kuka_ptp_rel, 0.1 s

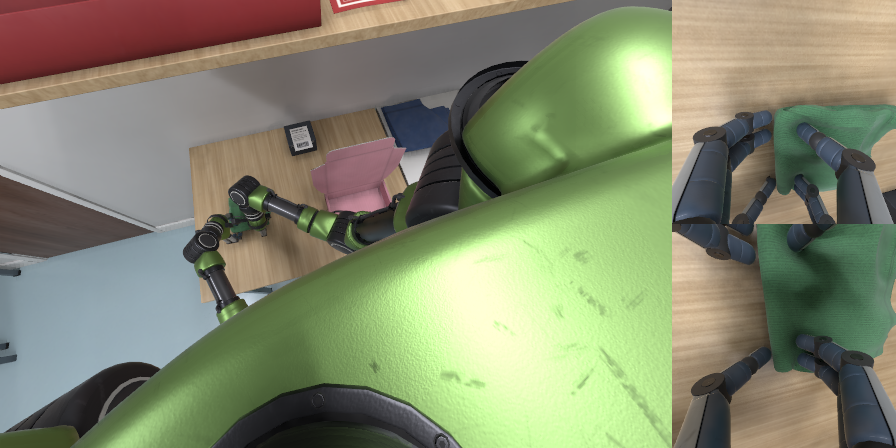R joints -31 14 78 24 -104 51, 476 52 822, 26 2 -97, 92 -32 24, 27, tips 0 -23 145, 12 21 147, -12 22 146. L joints 0 -8 98 32 -46 144, 510 153 822, 16 -17 -97, 89 -40 21, 27, tips 0 23 146, 12 -21 146, -12 -21 147. Torso joints 693. Base. Camera 76 -28 1670, 26 -18 -95, -56 -83 0

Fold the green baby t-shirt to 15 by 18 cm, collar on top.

R: PTP_REL {A1 -0.41, A2 -0.36, A3 0.47, A4 -1.07, A5 0.71, A6 0.11}
R: GRIP(19.7)
R: SET_thumb({thumb_x 0.0, thumb_y 1.6, thumb_z 0.4})
R: SET_index({index_x 0.0, index_y -1.6, index_z 0.0})
R: SET_middle({middle_x 0.0, middle_y -1.3, middle_z 0.5})
L: PTP_REL {A1 0.14, A2 -0.23, A3 -0.11, A4 1.21, A5 0.92, A6 -1.22}
L: GRIP(18.3)
L: SET_thumb({thumb_x 0.0, thumb_y -1.6, thumb_z 0.0})
L: SET_index({index_x 0.0, index_y 1.5, index_z -0.1})
L: SET_middle({middle_x 0.0, middle_y 1.8, middle_z 0.0})
